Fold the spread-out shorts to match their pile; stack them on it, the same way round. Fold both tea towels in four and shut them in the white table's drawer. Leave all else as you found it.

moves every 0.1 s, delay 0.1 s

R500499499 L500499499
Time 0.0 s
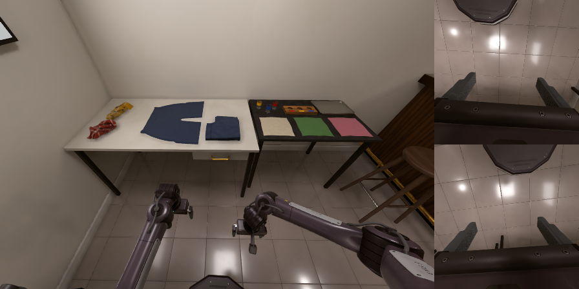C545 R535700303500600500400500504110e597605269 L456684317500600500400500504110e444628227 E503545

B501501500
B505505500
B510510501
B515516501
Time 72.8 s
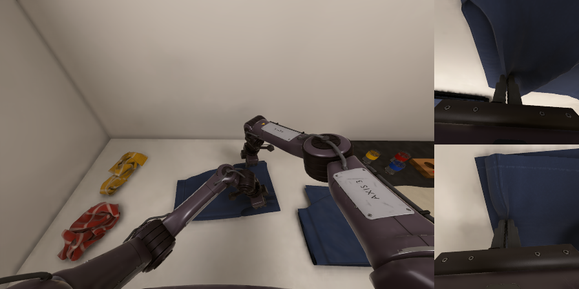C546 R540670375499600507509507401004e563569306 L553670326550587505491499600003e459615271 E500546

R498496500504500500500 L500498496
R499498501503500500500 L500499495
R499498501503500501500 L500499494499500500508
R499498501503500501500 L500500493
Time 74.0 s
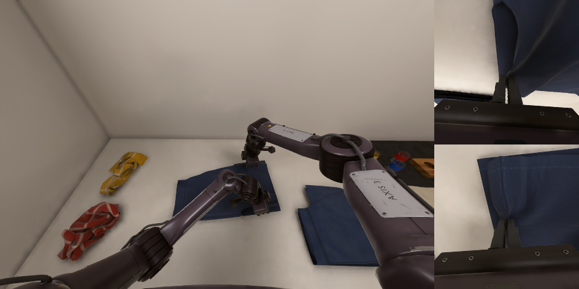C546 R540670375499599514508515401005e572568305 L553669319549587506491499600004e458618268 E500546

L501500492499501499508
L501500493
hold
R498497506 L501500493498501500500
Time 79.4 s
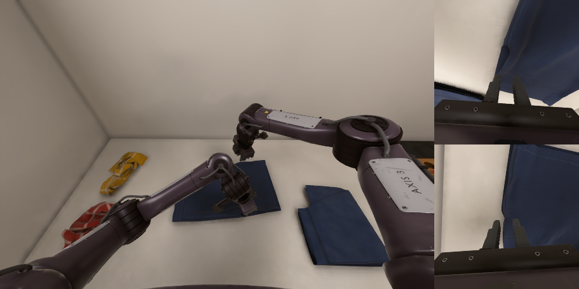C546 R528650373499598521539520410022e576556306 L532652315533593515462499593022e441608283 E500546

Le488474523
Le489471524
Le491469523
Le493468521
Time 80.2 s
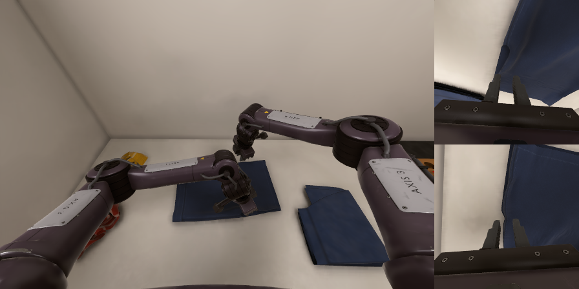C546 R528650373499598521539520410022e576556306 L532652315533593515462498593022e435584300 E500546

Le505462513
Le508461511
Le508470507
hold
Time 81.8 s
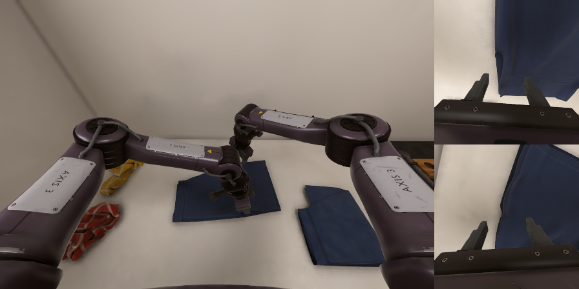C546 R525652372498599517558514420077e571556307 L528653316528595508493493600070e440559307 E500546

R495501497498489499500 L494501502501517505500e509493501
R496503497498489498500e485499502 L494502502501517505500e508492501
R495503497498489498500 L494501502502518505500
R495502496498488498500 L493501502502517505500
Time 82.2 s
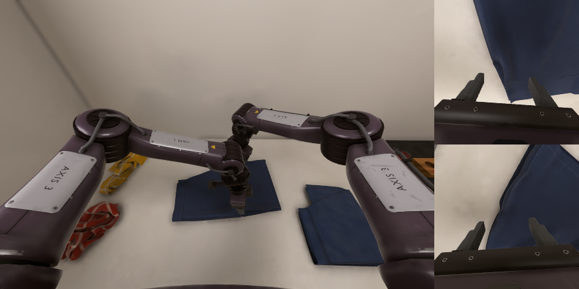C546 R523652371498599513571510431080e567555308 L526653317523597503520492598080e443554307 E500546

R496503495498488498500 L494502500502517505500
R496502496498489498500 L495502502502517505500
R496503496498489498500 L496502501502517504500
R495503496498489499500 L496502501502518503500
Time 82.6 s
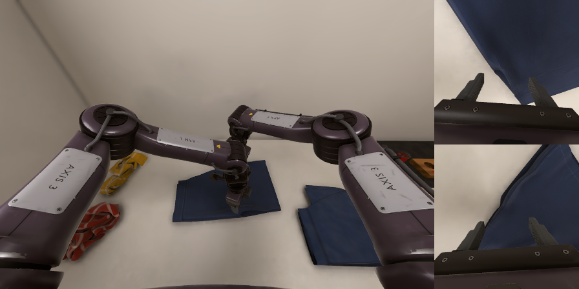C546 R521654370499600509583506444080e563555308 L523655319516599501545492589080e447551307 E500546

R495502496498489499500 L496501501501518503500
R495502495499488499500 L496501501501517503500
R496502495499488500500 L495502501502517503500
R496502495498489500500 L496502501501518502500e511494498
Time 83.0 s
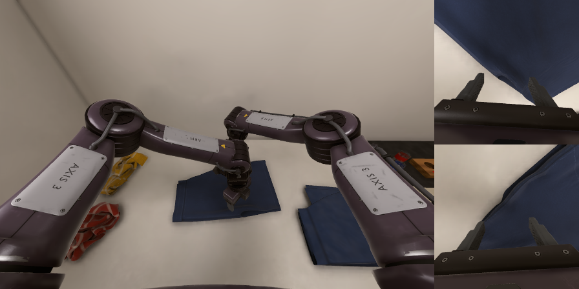C546 R519656369499600507591503459080e560555308 L522656320511599499568493573080e451549307 E500546

R496502496499489499500 L496503501501518502500e511493498
R496503495499489499500 L496503501501518502500
R496503495499489499500 L497503501501518502500
R496504495498489500500 L497504501502517503500
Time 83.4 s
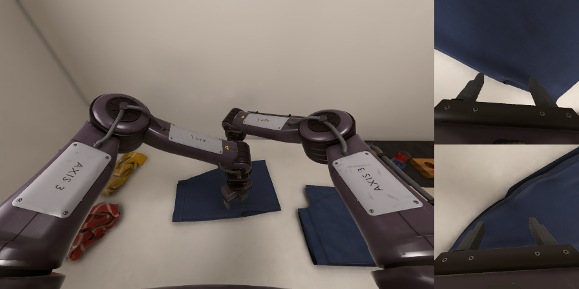C546 R518657367499600504597502476080e557555308 L520657320507600498586495551080e455546306 E500546

R497504496498489500500 L497505500502517503500
R498505496499489499500 L497506500501518502500e507502499
R498506496499488499500 L498506500501518502500e504509500
R498507497499489500500 L498508500501517502500e504514500
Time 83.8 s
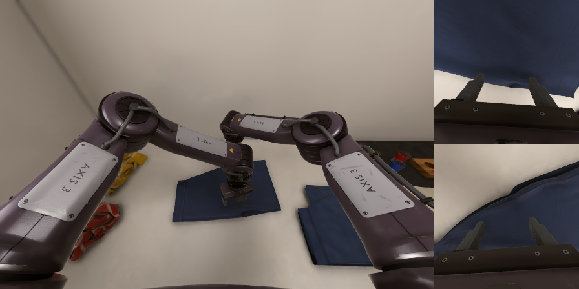C546 R517659366499600502600501490080e554556308 L519659321503600499595497530080e459545306 E500546

R499512497499492500500 L498514500501513502500e504517501
R500518497499495499500e484521497 L499518500501508501500e504522500
R500521498e485527494 L499520498e502524499
R500519498e487524494 L499519498e502520498
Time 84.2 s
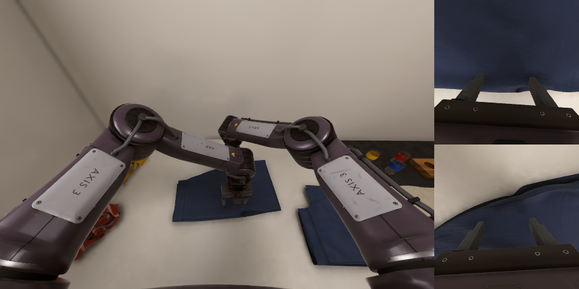C546 R516665366500600500600500506080e550560308 L519666322500600500600500506080e460552306 E500546

R500510498e491515495 L500511499e502512498
hold
hold
hold
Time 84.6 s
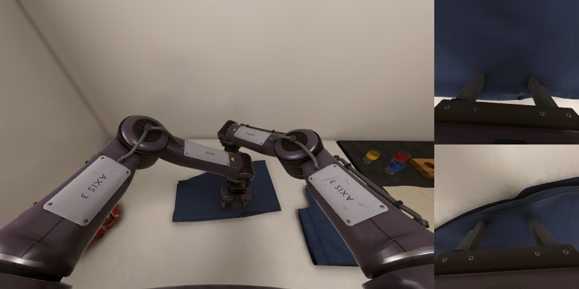C546 R516671366500600500600500506080e548566306 L519671321500600500600500506080e460557305 E500546

hold
hold
R501499498
R502499497
hold
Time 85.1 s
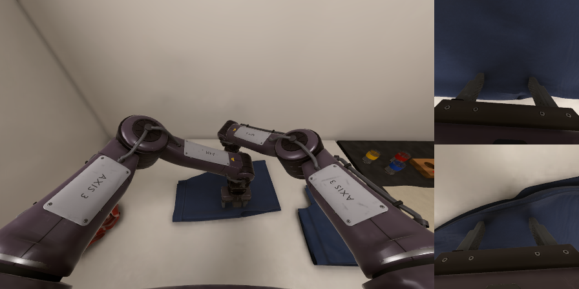C546 R516671366500600500600500506080e548566306 L519671322500600500600500506080e460557306 E500546

hold
hold
R500500498 L499501499
R500501498 L499502499
R500502497 L499502499
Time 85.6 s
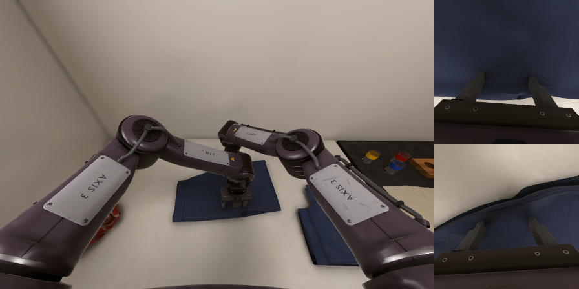C546 R516671366500600500600500506080e548566307 L519671322500600500600500506080e460557306 E500546

R500503497 L499503499
R500503498 L500504499
R500503498 L500503499e506500499
R501502498 L499502499e507496499
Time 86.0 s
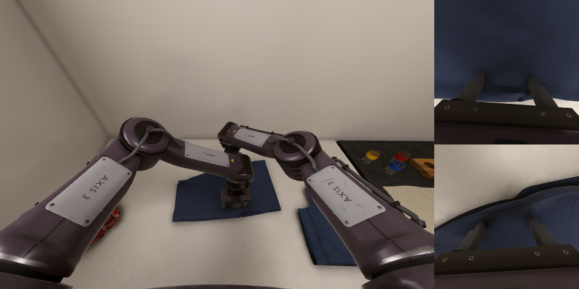C546 R516673366500600499600500506080e547568306 L519673321500600500600500506080e461559305 E500546

R501501497 L499502499e506497499
hold
hold
hold
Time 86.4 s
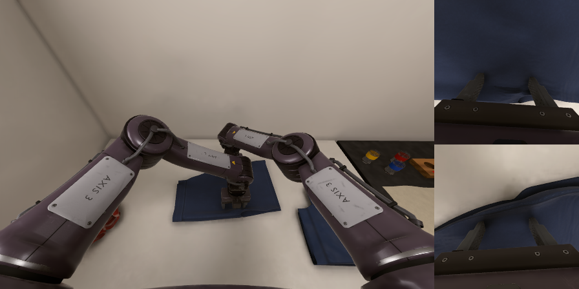C546 R516674366500600500600500506080e546569306 L519674322500600500600500506080e463557305 E500546

R500500498500500500497 L499500499500500500497
R501501498500500500496 L499501499
R501501497500500500508
R500500497500500500497 L499501499500500500496
L499501499500500500497
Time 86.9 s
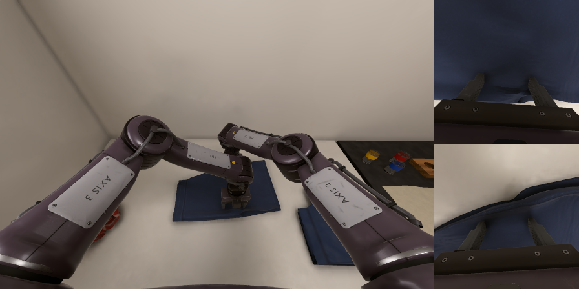C546 R516674366500600500600500506076e546569306 L519674322500600500600500506080e463557305 E500546

hold
L500501499500500500497
R501500498500499500497
L499501499500500500497
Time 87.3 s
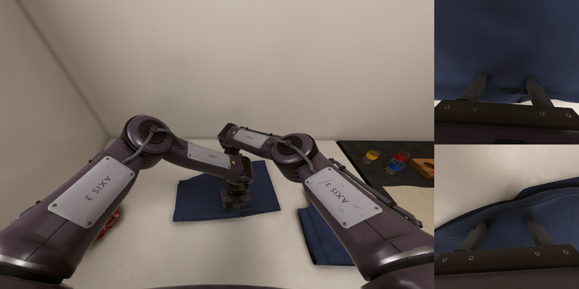C546 R516674366500600499600500506075e546569306 L519674322500600500600500506072e463557305 E500546

R500500498500500500497
L499501499500500500497
R500500497500500500497
L500501499500500500497
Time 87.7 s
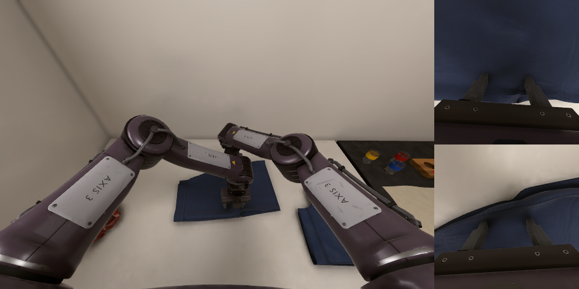C546 R516674366500600499600500506069e546569306 L519674322500600500600500506067e463557305 E500546

R501500498500500500497
L499501498500500500497
R500500497501500500497
L499501498500500500497
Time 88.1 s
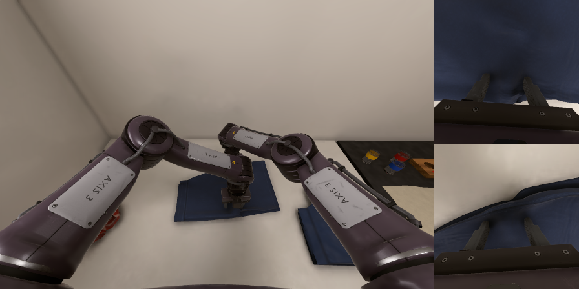C546 R516674366500600499600500506064e546569306 L519674322500600500600500506061e463557305 E500546

R500500497500500500497
L500501499500500500497
R501500498500500500497
L499501498500500500497
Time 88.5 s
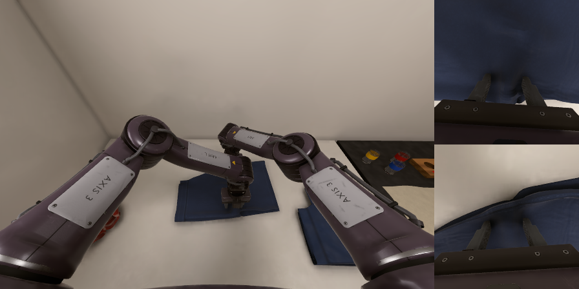C546 R516674366500600500600500506058e547569306 L519674322500600500600500506056e463557305 E500546

R501501498500500500497
L499501499500500500497
R500500497500500500497
L499501499500500500497
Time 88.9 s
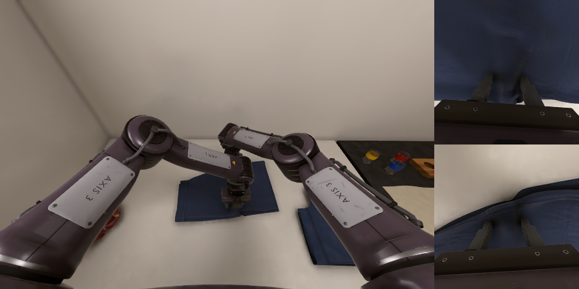C546 R516674366500600500600500506053e546569306 L519674322500600500600500506051e463557305 E500546

R501500498500500500497
L500501498500500500497
R501500497500500499497
L500501498500500500497
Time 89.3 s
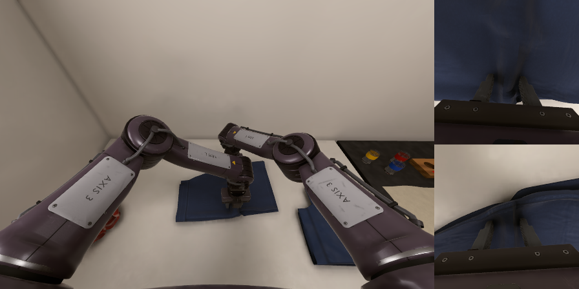C546 R516674366500600500600500506047e547569306 L519674322500600500600500506045e463557305 E500546

R500500498500500500497
L499501498500501500497
R500501497500500500497
L499501499499500500497
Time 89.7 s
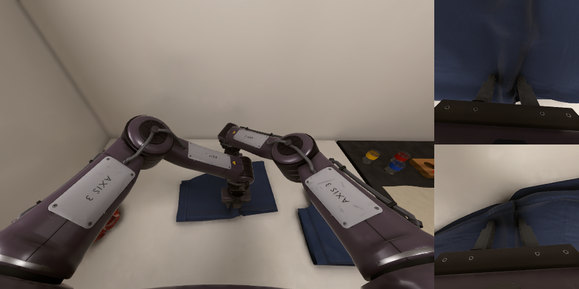C546 R516674366500600500600500506042e546569306 L519674322500600501600500506040e463557305 E500546

R501500497500500500497
L499501499500500500497
R501501498500500500497
L500501498500500500497
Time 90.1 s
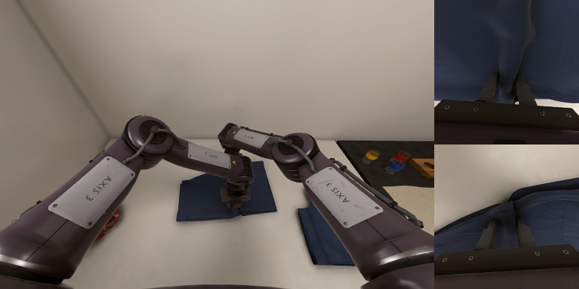C546 R516674366500600500600500506036e547569306 L519674322500600500600500506035e463557305 E500546

R500500498500500500497
L499501499500500500497
R501501497500500500497
L499501499500500500497
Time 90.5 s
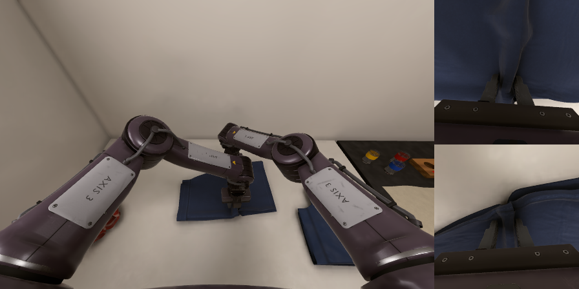C546 R516674366500600499600500506031e546569306 L519674322500600500600500506029e463557305 E500546

R501501498500500499497
L499501498500500500497
R500500497500500500497
L499501499500500500497
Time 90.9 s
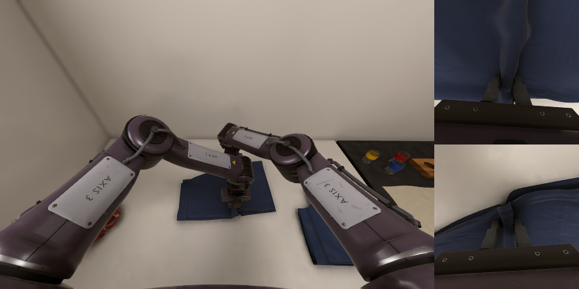C546 R516674366500600499600500506026e545569306 L519674322500600500600500506024e463557305 E500546

R501501498501500500497
L499501499500500500497
R501501497500500500497
L499501499500500500497
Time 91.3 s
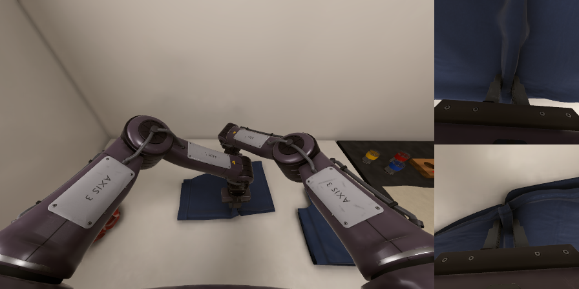C546 R516674366500600500600500506021e547569306 L519674322500600500600500506019e463557305 E500546

R500501498500500500497
L499501498500500500497
R501501497500500500497
L500501499500500500497
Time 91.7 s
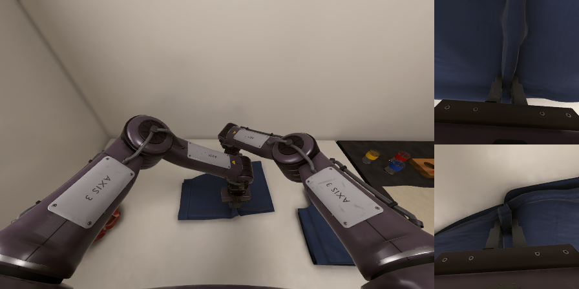C546 R516674366500600500600500506016e547569306 L519674322500600500600500506015e463557305 E500546

hold
hold
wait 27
R501500498500500499495 L499500498500500500495
R501499498 Le498504500
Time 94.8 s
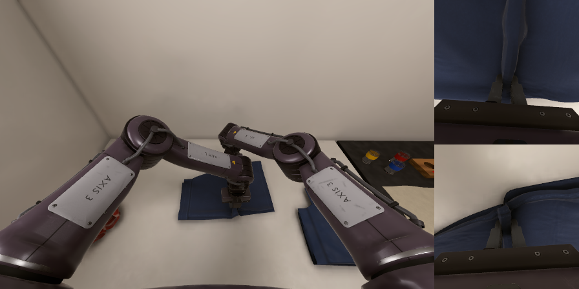C546 R516674366499600500600501506014e547569306 L519674322500600500600500506014e463557305 E500546

R501499497500500500495 L499500499
R501500497500500500496
hold
R501500497500500500496
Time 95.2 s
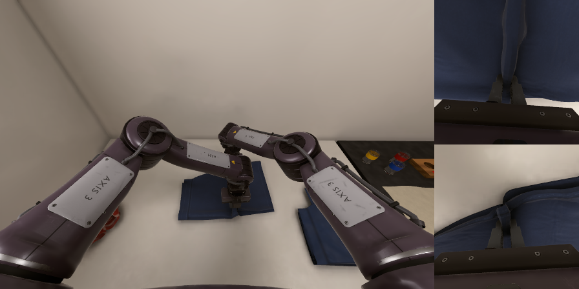C546 R516673366500600500600500506012e547568306 L519674322500600500600500506012e462558305 E500546

L500500499500500500496
R501501498
hold
hold
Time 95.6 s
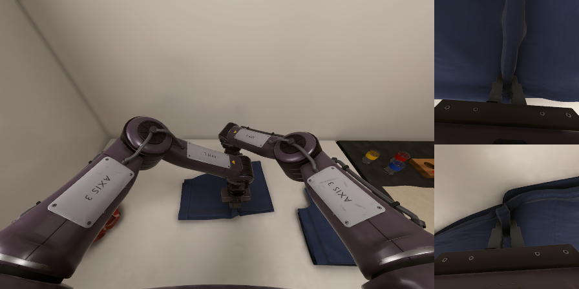C546 R516673366499600500600501506011e547568306 L519674322500600500600500506012e462558305 E500546

R501496497 L499496499e498502501
R501491498 L499491499e493500501
R500485498 L500485499e493500502
R500480498500500499497 L500480499e494495502
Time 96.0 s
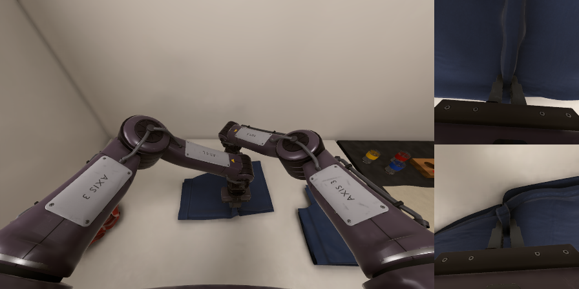C546 R516672366500600500600501506011e549567307 L519672322500600500600500506012e461557306 E500546

R501478498500500499497 L499479498
R500479497500500500497 L499479498
R500478498500500500497 L500479499
R500479498500500500497 L501479499
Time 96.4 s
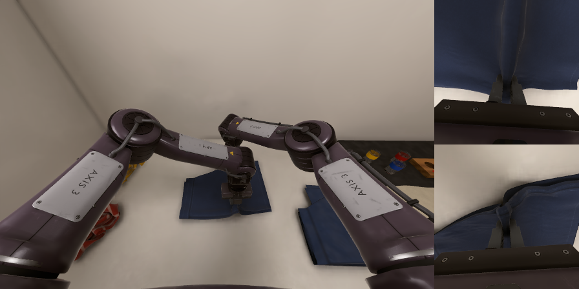C546 R516663366500600500600500506010e552560308 L518663321500600500600500506012e457553306 E500546

R500479498500500500497 L499479499
R501479498500500500497 L499479499
R500479498500500500497 L499480499
R500479498 L500479499
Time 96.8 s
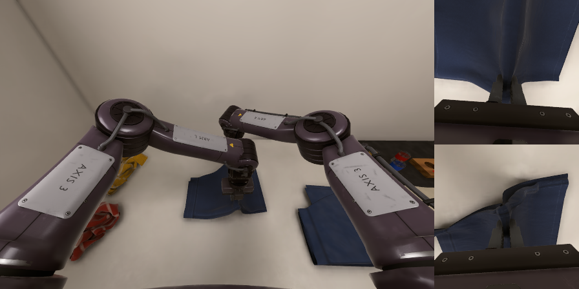C546 R516655366500600500600500506010e555555308 L519655321500600500600500506012e455548306 E500546

R500479498 L500479499
R500480498 L499480499
R499483498 L499484498
R499488498 L499488499
